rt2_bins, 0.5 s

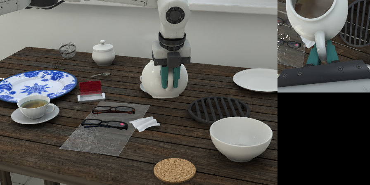R 865 -333 129, 21 13 -97, 48 -88 -2, 19. Camera -238 -714 618, 84 36 -41, 38 -93 -4

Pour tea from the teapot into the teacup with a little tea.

0 132 125 126 128 128 125 255
